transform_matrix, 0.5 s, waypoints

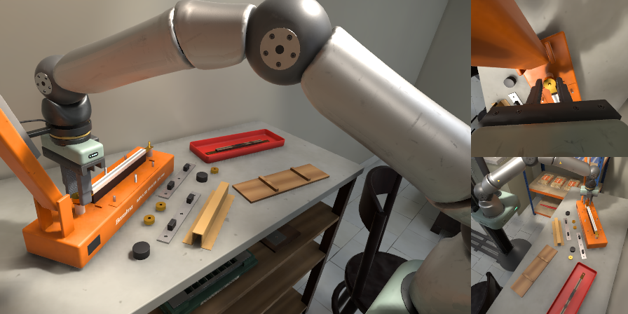R 633 331 102, 0 0 -100, 96 27 0, 29. Base. Camera 107 484 465, 59 -67 -45, -70 -71 13
matrix: -0.274 0.962 -0.001 0.633 0.962 0.274 -0.002 0.331 -0.002 -0.001 -1.000 0.102; gripper: 0.029
base: 0.000 0.000 0.000

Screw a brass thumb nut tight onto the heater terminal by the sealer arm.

matrix: -0.386 0.922 0.000 0.633 0.922 0.386 -0.002 0.332 -0.002 -0.001 -1.000 0.103; gripper: 0.002
